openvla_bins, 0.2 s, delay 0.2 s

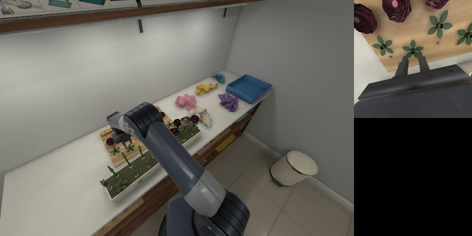R -313 163 822, 0 69 73, 78 -45 43, 28. Base. Camera 774, 0 -69 -72

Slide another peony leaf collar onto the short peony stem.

128 135 135 128 128 128 64 128 128 128
